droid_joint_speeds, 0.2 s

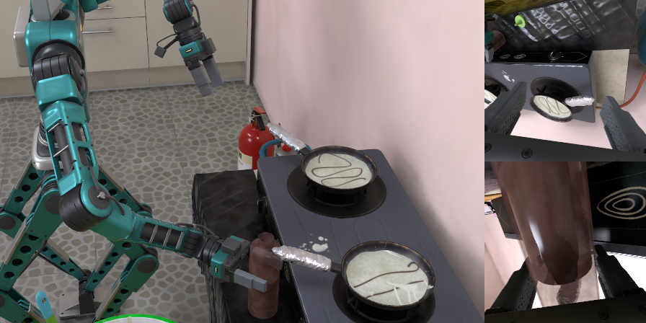R joints 11 61 -53 84 -50 -69 132, 465 -544 732, 77 -64 0, 64 77 0, 69. L joints 105 18 -96 112 79 -62 78, 413 -72 951, 34 -39 -85, 41 88 -24, 94. Torso joints 113. Camera 182 -1557 1752, 17 81 -57, 98 -19 2

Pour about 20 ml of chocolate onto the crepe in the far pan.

[-0.02, 0.02, 0.01, 0.08, 0.02, -0.04, -0.04, 0.37, -0.38, 0.11, -0.23, 0.27, -1.05, 0.57, 0.10, 0.00, 0.000]
